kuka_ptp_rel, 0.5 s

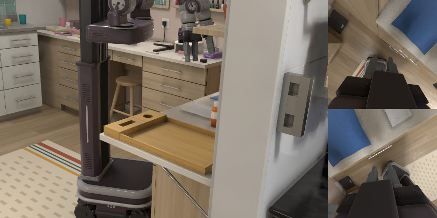R joints 1 8 42 109 -42 16 87, 393 -236 989, 16 -19 -97, -75 -66 1, 30. L joints -31 33 17 99 -25 19 52, 468 -19 994, 28 -1 -96, -2 -100 0, 30. Torso joints 789. Base. Camera 563 -1875 1311, -16 93 -32, 98 18 4

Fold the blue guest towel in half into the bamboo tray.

R: PTP_REL {A1 0.01, A2 -0.86, A3 0.47, A4 0.45, A5 -0.47, A6 -0.17, A7 0.49}
L: PTP_REL {A1 -0.22, A2 -0.66, A3 0.32, A4 0.52, A5 -0.70, A6 -0.22, A7 0.90}
SET_base({forward 123.6, left 7.6, turn_left -8.35})
